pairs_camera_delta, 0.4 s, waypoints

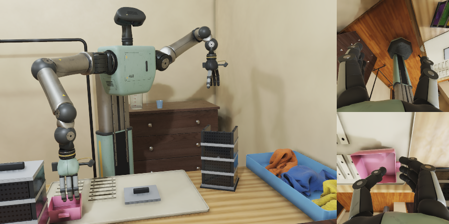R -369 313 1187, 4 98 18, 24 16 -96, 29, tips 0 -24 144, 23 23 146, 0 23 146, -23 23 147. L 258 -164 1859, 3 99 17, -38 17 -91, 126, tips 0 76 145, 23 -74 147, 0 -74 147, -23 -74 147. Base. Camera 607, -3 -99 -17

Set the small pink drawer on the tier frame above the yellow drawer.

R: position x=-24 y=+35 z=-19 rotation rx=-0.3 ry=+0.3 rz=+0.1 grip=+1 thumb thumb_x=+0 thumb_y=+0 thumb_z=+0 index index_x=+0 index_y=+0 index_z=+0 middle middle_x=+0 middle_y=+0 middle_z=+0 ring ring_x=+0 ring_y=-1 ring_z=+0 | L: position x=+0 y=+0 z=+0 rotation rx=+0.1 ry=+0.5 rz=+0.1 | base forward=+0 left=+0 turn_left=+0.0
